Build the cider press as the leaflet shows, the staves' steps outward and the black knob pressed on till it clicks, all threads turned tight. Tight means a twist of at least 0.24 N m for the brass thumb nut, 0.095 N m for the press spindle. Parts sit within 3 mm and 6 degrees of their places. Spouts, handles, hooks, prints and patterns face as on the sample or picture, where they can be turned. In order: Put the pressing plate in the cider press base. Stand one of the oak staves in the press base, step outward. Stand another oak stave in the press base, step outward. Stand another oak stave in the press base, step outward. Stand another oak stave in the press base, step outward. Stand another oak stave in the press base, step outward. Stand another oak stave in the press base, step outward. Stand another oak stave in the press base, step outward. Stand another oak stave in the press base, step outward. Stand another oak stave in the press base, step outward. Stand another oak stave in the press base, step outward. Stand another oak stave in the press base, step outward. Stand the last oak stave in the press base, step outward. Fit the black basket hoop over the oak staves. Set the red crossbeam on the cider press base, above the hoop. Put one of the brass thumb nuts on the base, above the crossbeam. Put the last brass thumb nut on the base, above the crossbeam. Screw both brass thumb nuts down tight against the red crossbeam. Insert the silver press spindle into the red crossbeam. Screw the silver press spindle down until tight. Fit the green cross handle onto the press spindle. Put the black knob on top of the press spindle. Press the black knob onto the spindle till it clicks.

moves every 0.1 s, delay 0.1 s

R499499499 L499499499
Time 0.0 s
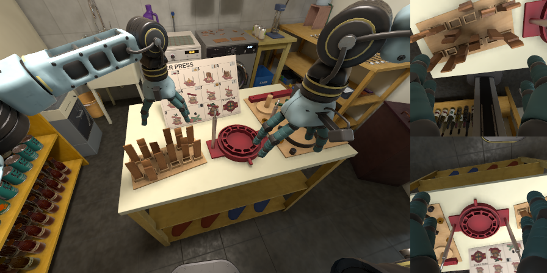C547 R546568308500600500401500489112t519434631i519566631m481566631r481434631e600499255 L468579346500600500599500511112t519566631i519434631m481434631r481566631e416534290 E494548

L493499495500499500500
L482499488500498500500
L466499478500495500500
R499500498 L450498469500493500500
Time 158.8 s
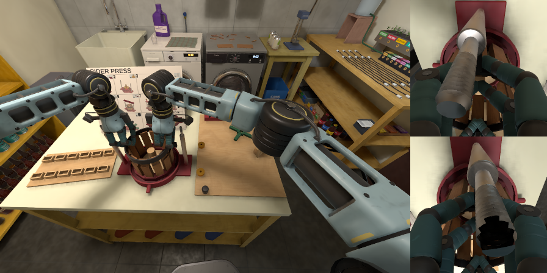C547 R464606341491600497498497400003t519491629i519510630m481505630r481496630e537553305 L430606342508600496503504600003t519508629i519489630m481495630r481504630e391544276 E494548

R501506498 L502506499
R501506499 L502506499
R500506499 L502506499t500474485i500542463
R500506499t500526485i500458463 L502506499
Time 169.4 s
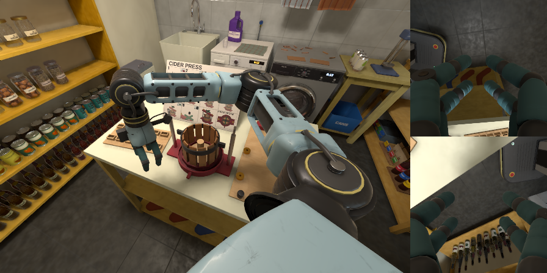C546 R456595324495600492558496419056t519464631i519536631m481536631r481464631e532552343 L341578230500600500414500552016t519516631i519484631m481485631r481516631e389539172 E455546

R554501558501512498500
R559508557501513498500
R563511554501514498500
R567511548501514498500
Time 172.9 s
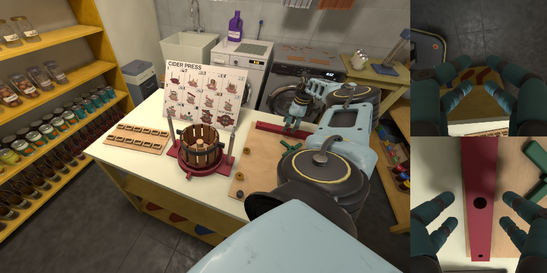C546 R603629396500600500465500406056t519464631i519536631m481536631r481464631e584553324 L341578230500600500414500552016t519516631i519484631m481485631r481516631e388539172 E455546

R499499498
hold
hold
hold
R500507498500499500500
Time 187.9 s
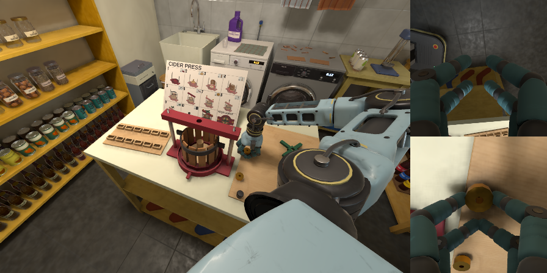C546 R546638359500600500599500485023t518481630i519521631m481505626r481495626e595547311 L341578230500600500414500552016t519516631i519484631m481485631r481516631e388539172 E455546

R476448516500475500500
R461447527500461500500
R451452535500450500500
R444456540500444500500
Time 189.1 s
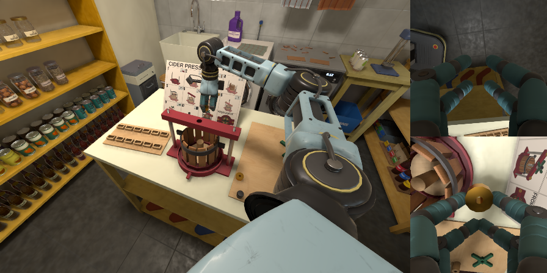C546 R501595387500600499515501599023t518481630i519521631m481505626r481495626e559551339 L341578230500600500414500552016t519516631i519484631m481485631r481516631e389539171 E455546

R436461479502445501500t500525489i500461477
R440466463502451501500
R446472456501457500500
R460487463500469500500
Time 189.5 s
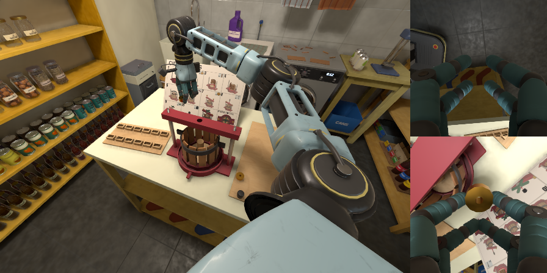C546 R479581384500600500453500588023t518481630i519521631m481505626r481495626e541546342 L341577230500600500414500552016t519516631i519484631m481485631r481516631e389538171 E455546

R475502475500481500500
R489509488
hold
R501502499499499501500
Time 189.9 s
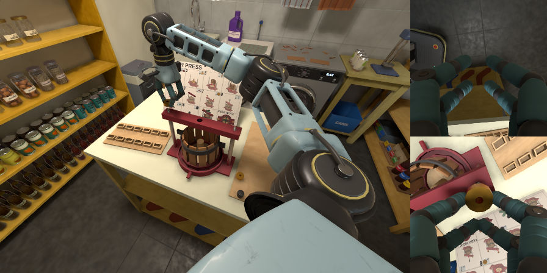C546 R468579374500600501430500571023t518481630i519521631m481505626r481495626e535545342 L341578230500600500414500552016t519516631i519484631m481485631r481516631e389538172 E455546

hold
hold
hold
R501501499
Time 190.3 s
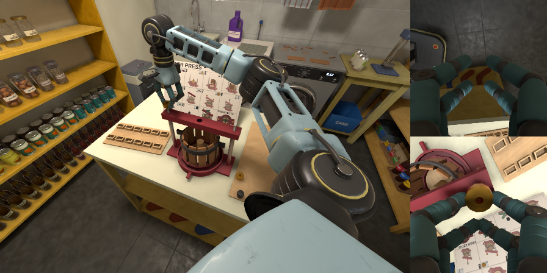C546 R468580374500600500429500571023t518481630i519521631m481505626r481495626e535545342 L341577230500600500414500552016t519516631i519484631m481485631r481516631e389538172 E455546

R501503499501500501500
R501505498501500502500
R502506498
R502506499
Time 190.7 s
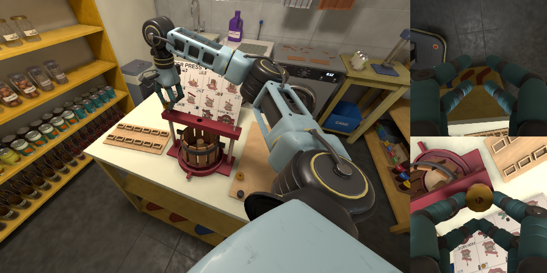C546 R468581373499600501429499571023t518481630i519521631m481505626r481495626e536546342 L341578230500600500414500552016t519516631i519484631m481485631r481516631e389538171 E455546

R501506499
R501507500
R501507499
R502506499
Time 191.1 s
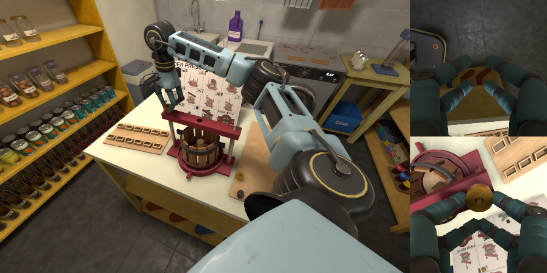C546 R468583373498600501429498571023t518481630i519521631m481505626r481495626e537547342 L341578230500600500414500552016t519516631i519484631m481485631r481516631e389538172 E455546

hold
R501499499
Rt501524490i499461477
hold
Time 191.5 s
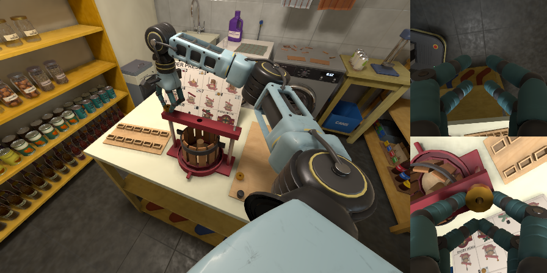C546 R468584374498600501429498571023t518481630i519521631m481505626r481495626e537547342 L341578230500600500414500552016t519516631i519484631m481485631r481516631e389538172 E455546

hold
hold
hold
Rt500516494i500472487m500486492r500514492 L511499502500504500500
R501498499t500504499i500493498m500497498r500503498 L522500505500508500500
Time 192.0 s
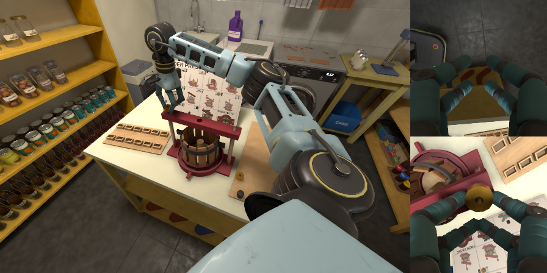C546 R468584373498600501429498571023t519481630i519521631m481505626r481495626e537547342 L341577230500600500414500552016t519516631i519484631m481485631r481516631e389538171 E455546

R501487499t500499500i500502500m500501500r500499500 L539500511500514500500
R501475499t500497500i500504500m500503500r500497500 L551500515500518500500
R501466499t500494500i500506500m500509502r500491502 L561499518500522500500
R502466498t500490500i500508499m500517503r500483503 L566499519500524499500
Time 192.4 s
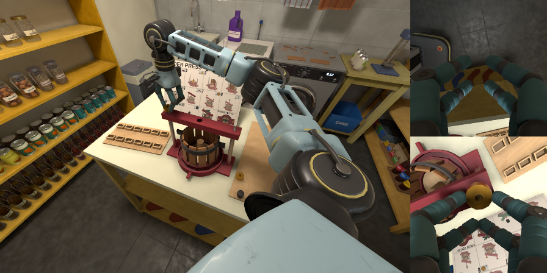C546 R468581373498600501429498571028t519478631i519523631m481507626r481493626e537546342 L351578233499600500422500562016t519516631i519484631m481485631r481516631e390539168 E455546

R502476499t500493501i500506500m500518504r500482504 L566500518500524499500
Ri500503500m500515503r500486503 L562500518500523499500
Rm500509502r500491502 L551500515500519499500
Rm500505501r500495501 L538500511500514499500
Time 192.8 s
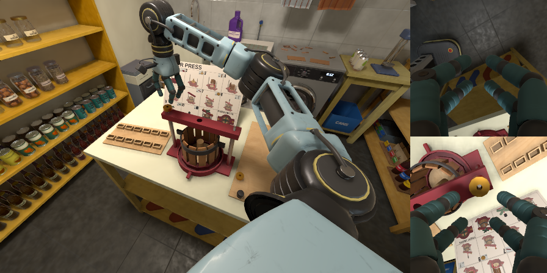C546 R468572373498600500429498571043t519470631i519530631m481524630r481476630e534543342 L371578239499600500441499580016t519516631i519484631m481485631r481516631e390540167 E455546

L523500506500508498500
hold
Rm500501500r500499500
Rm500501500 L502499499
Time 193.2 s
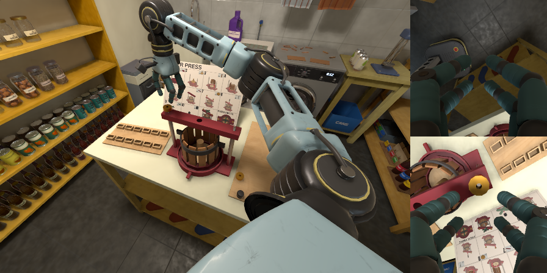C546 R468572373498600500429498571044t519470632i519530631m481529631r481471631e534542342 L381578242500600500451500587016t519516631i519484631m481485631r481516631e390539168 E455546

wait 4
L500500499
R501500500
hold
hold
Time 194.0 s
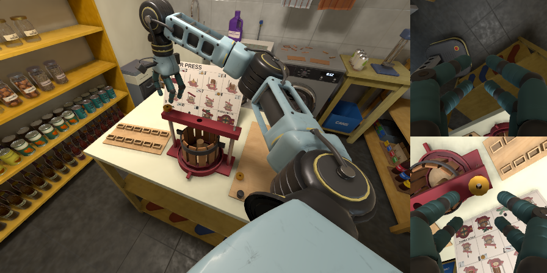C546 R468572374498600501429498571044t519470632i519530631m481529631r481471631e534542342 L381578242500600500451500587016t519516631i519484631m481485631r481516631e390539168 E455546

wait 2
B501501495
B503504485
B505507474
B507509463
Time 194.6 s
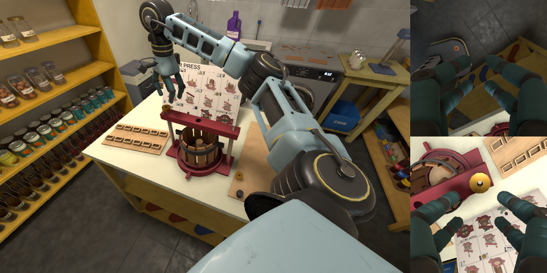C546 R468572374498600501429498571044t519470632i519530631m481529631r481471631e534542342 L381578242500600500451500587016t519516631i519484631m481485631r481516631e390539168 E455546

B510511454
B512514444
B513516436
B514518429
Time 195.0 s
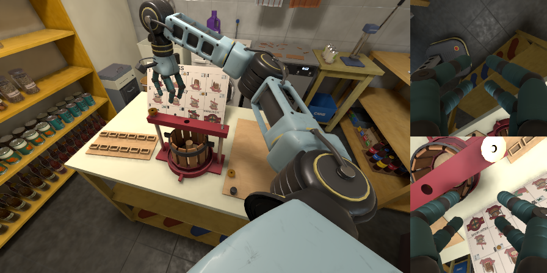C546 R468572374498600501429498571044t519470632i519530631m481529631r481471631e534542342 L381578242500600500451500587016t519516631i519484631m481485631r481516631e390539168 E455546

B516519424
B517520420
B518520417
B518520415
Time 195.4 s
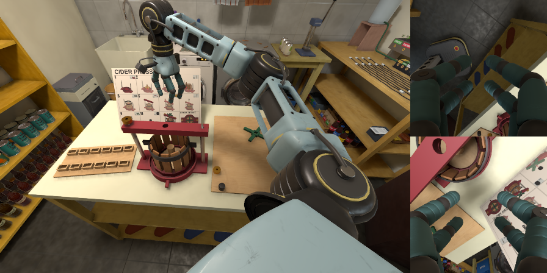C546 R468572374498600501429498571044t519470632i519530631m481529631r481471631e534542342 L381578242500600500451500587016t519516631i519484631m481485631r481516631e390539168 E455546

B518520415
B517520417
B517519421
B516518425
